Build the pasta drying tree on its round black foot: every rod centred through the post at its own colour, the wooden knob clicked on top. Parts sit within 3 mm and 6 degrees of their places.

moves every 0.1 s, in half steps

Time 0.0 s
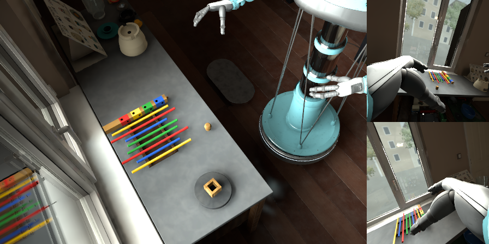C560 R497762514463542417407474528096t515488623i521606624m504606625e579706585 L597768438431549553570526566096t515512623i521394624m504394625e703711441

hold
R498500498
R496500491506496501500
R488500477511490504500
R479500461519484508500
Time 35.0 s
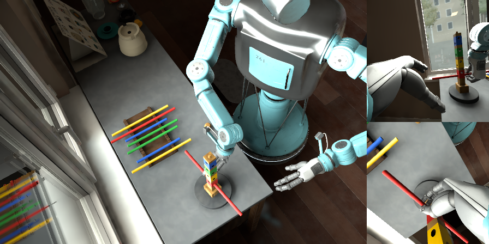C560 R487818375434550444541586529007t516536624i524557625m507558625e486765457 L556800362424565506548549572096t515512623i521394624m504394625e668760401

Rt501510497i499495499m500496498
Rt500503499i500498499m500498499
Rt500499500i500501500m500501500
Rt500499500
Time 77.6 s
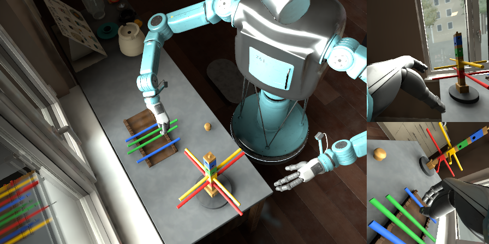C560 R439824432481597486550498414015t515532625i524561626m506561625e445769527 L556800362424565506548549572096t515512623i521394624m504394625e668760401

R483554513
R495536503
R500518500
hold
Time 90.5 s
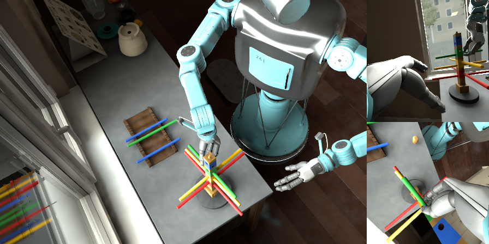C560 R487786374470573438561564546007t515536624i523557626m506558625e479745458 L556800362424565506548549572096t515512623i521394624m504394625e668760401

R497500504
R497500505
hold
hold
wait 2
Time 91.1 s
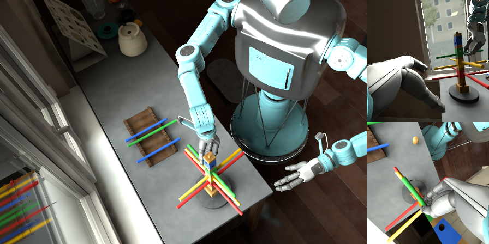C560 R486786375470573438561564546007t515536624i523557626m506558625e478745458 L556800362424565506548549572096t515512623i521394624m504394625e668760401

hold
Rt501506498i500496499m500497499
Rt500501500i500499500m500499500
Rt500499500i500501500m500501500
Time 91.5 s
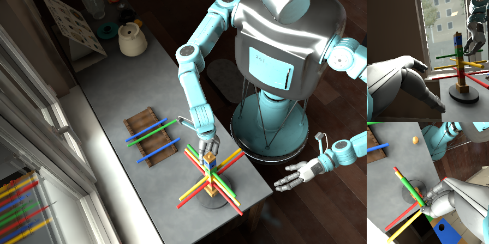C560 R486786375470573438561564546009t515534625i523557626m507558626e478745458 L556800362424565506548549572096t515512623i521394624m504394625e668760401

Rt500499500i499502500m500502500
Rt500498500i499503500m500503500
Rt500498500i500503500m500503500
Rt500497500i500504500m500503500
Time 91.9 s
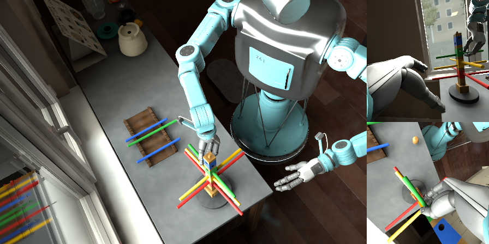C560 R486786375470573438561564546014t515532625i523561626m507562626e478745458 L556800362424565506548549572096t515512623i521394624m504394625e668760401

Ri500504500
hold
Ri501501500
Ri501500499
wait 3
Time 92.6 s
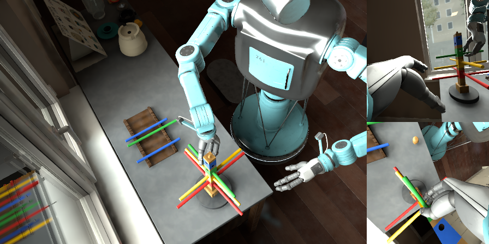C560 R486786375470573438561564546018t515530624i524563625m507563626e478745458 L556800362424565506548549572096t515512623i521394624m504394625e668760401

R507480518t501502500i500498500m500498500
R513462537500502498500t501504499i500499500m500497499
R499462565501508496500t500501500i500499500m500499500
R478476585502516492500i500499500
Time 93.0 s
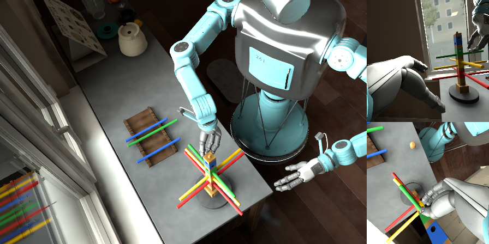C560 R488780382469573439563564545014t515533624i524562625m507561625e471744463 L557800362424565506548549572096t515512623i521394624m504394625e668760401

R453498599504522489500
R438516604505528485500e418522591
R429528604506532483500e424526601
R430532602504536480500e435530605
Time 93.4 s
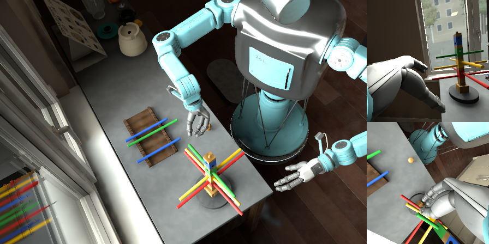C560 R475782404465577447576556532015t515532624i524561625m507562626e454748482 L556800362424565506548549572096t515512623i521394624m504394625e668760401

R431538598505544476500e447534606
R434544591507550475500e460532604
R441550578508554473500
R450552565506558473500
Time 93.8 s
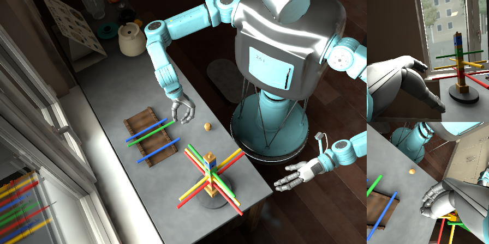C560 R461792424464586463591540504015t515532624i524561625m507562626e444755504 L556800362424565506548549572096t515512623i521394624m504394625e668760401

R456554554506558471500
R460552545506558471500
R466552538508558471500
R468552534508558473500
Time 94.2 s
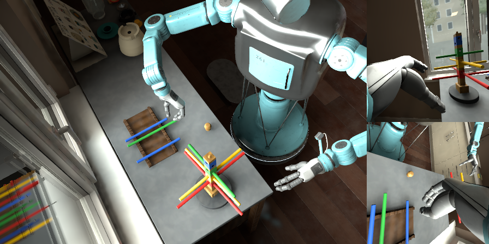C560 R453803435472594482591521465015t515532624i524561625m507562626e443761519 L556800362424565506548549572096t515512623i521394624m504394625e668760401

R467554530506556473500
R467556530504556472500
R469560530506558473500e505510546
R471564531506556473500e506508542
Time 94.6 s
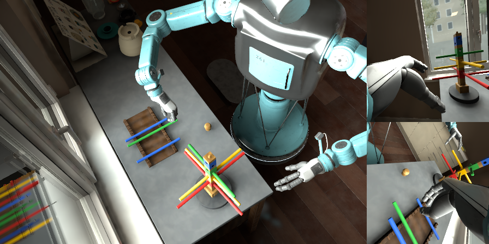C560 R447816442487599495571506430015t515532624i524561625m507562626e444764529 L556800362424565506548549572096t515512623i521394624m504394625e668760401

R476572526505548476500
R479574520504538482500
R487560512502522490500
R495540505
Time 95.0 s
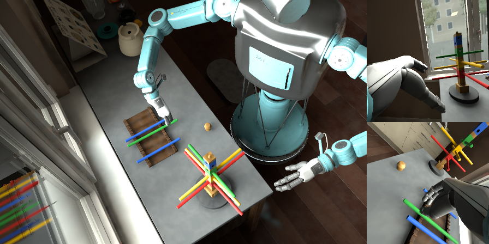C560 R443830446500600500549500413015t515532624i524561625m507562626e445768533 L556800362424565506548549572096t515512623i521394624m504394625e668760401

R500520500
hold
hold
hold
hold
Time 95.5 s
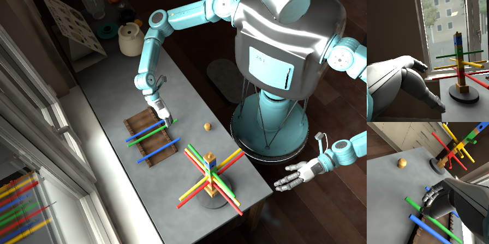C560 R443833446500600500549500413015t515532624i524561625m507562626e446769533 L556800362424565506548549572096t515512623i521394624m504394625e668760401

R500520500
R500540500
R500542500
R500532500
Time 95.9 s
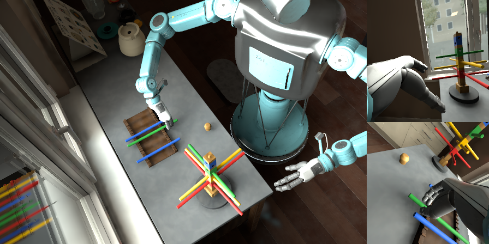C560 R443840446500600500549500413015t515532624i524561625m507562626e446772532 L556800362424565506548549572096t515512623i521394624m504394625e668760401

R500518500
hold
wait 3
Rt500505500i500496500m500494500
hold
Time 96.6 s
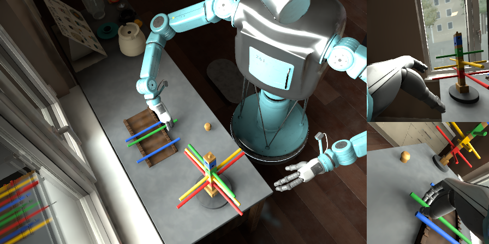C560 R443841446500600500549500413013t515533624i524561625m507560626e447773531 L556800362424565506548549572096t515512623i521394624m504394625e668760401

Rt500505500i500495500m500494499
Rt500500499m500499499
Rt501506498i500498499m499496498
Rt501512496i499497498m499494497
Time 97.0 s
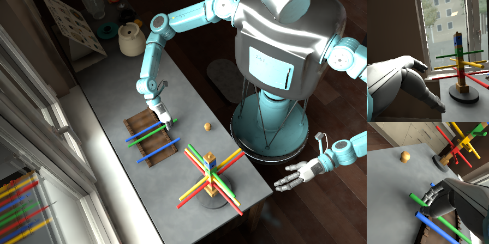C560 R443841446500600500549500413009t515533625i524557626m507558626e447773531 L556800362424565506548549572096t515512623i521394624m504394625e668760401

Rt502516495i499496498m499493497
Ri499495498
Rt501513496
Rm500492497
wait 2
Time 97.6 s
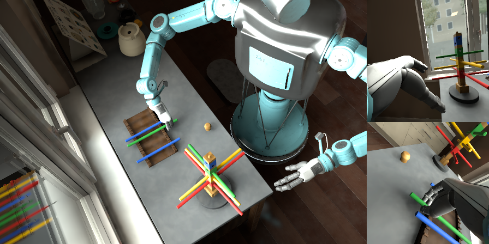C560 R443841446500600500549500413007t515535624i524557625m507557626e447773531 L556800362424565506548549572096t515512623i521394624m504394625e668760401

R500474500
R502448498
R515428499496500497500
R533422499493498496500
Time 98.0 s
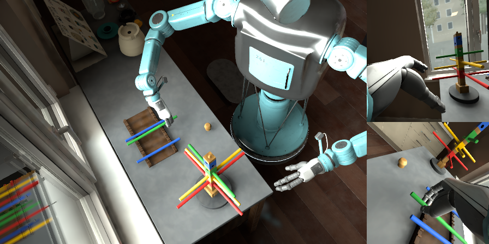C560 R444832446501600499549499413007t515535624i524557625m507557626e446769534 L556800362424565506548549572096t515512623i521394624m504394625e668760401

R564424497487498493500e495468532
R589428496484496489500
R601432494482496486500
R604436493480496486500
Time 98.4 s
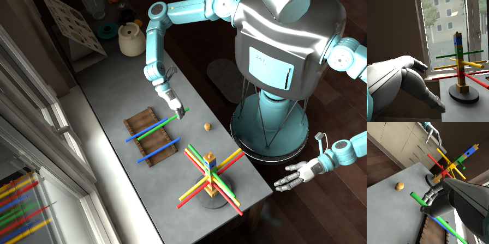C560 R462816445507599488550486415007t515535624i524557625m507557626e445764540 L556800362424565506548549572096t515512623i521394624m504394625e668760401

R606438493480494486500
R604438489480494486500
R606442483480496488500
R607444477480496488500
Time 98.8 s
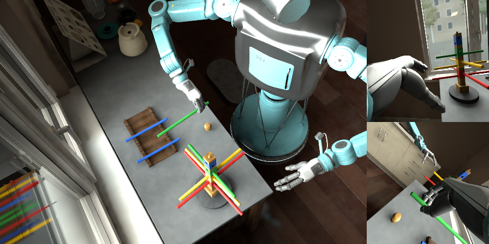C560 R484803442517595475551470419007t515535624i524557625m507557626e446763542 L556800362424565506548549572096t515512623i521394624m504394625e668760401

R606448471479494485500e495514464
R605452467479494485500
R604456460480494486500
R605458454480496486500
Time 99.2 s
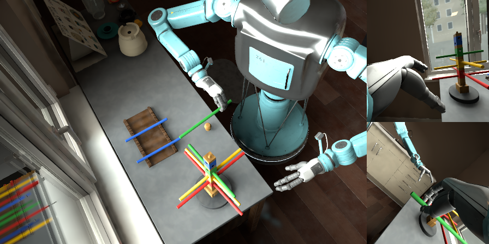C560 R508792435527588462550453427007t515535624i524557625m507557626e445768531 L556800362424565506548549572096t515512623i521394624m504394625e668760401

R604462450480496486500
R601464445478496487500
R600468443480496488500
R596468440480496488500
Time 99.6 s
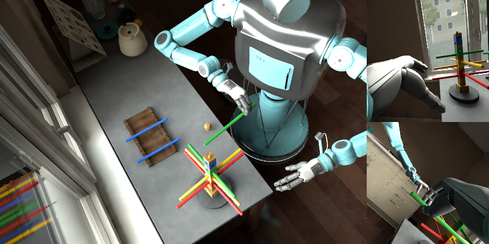C560 R530784423537579451547439437007t515535624i524558625m507557626e452783510 L556800362424565506548549572096t515512623i521394624m504394625e668760401

R577476434482496488500
R549488431486498491500
R511500439491500496500
R479506453
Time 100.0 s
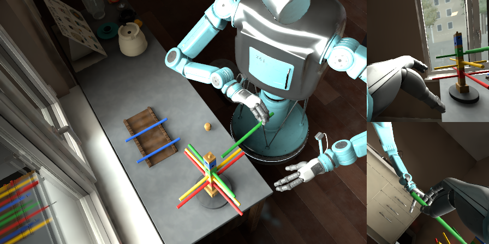C560 R542781409543571444544430444007t515535624i524558625m507557626e462790496 L557800361424565506548549572096t515512623i521394624m504394625e668760401

R470506467
R476502479
R486500489
hold
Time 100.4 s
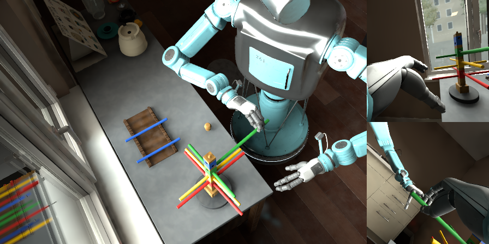C560 R537781404543571444544429445007t515535624i524558625m507557626e459786495 L556800362424565506548549572096t515512623i521394624m504394625e668760401

hold
hold
hold
R500500500498500502500
R500498500495500505500
